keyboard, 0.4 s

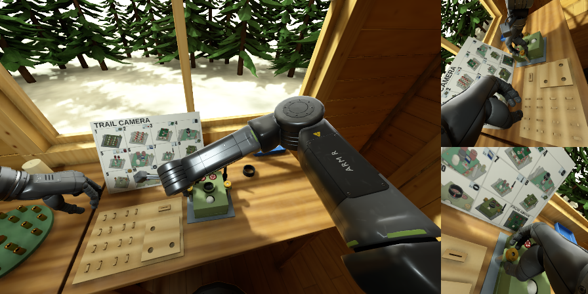R -113 481 330, 0 100 0, 2 0 100, 34, tips 15 22 124, 24 72 125, 6 71 125, -10 41 62, -22 39 56. L -360 394 210, 0 100 0, -73 0 -68, 13, tips 15 -33 125, 24 -61 126, 7 -61 126, -10 -41 66, -22 -39 59. Base. Camera 565, 1 65 76, 100 -1 0

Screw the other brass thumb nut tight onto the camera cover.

R> d1 f1 q47 ring 0 0 2 little 0 0 2 L> x1
